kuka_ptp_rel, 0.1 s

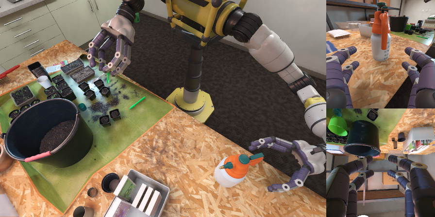R joints 136 8 -116 103 69 -49 1, 794 133 401, 78 30 -54, -36 93 -1, 51, tips 29 -38 235, 29 38 235, -29 38 234, -29 -38 235. L joints -38 44 61 92 -51 72 -164, 455 880 109, 85 -49 -19, -50 -86 0, 165, tips 30 95 235, 29 -95 235, -29 -95 235, -29 95 235. Torso joints 528. Camera 925 783 896, -32 -48 -82, -79 62 -5

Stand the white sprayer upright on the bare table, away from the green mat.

END
